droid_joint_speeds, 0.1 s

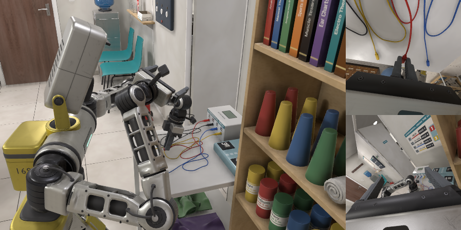R joints 81 16 -29 124 -119 74 59, 370 42 1301, 49 87 -7, 77 -47 -42, 110. L joints 84 61 -83 106 -76 102 60, 366 265 916, -30 -8 -95, 23 -97 1, 10. Torso joints 360. Base. Camera 347 -863 1635, 3 89 -45, 100 -4 1

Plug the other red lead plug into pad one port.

[0.00, 0.00, -0.01, 0.00, -0.01, 0.00, 0.00, 0.00, 0.06, -0.15, 0.08, -0.33, -0.58, -0.27, -0.30, 1.00, 0.001, 0.000, 0.000, 0.00]
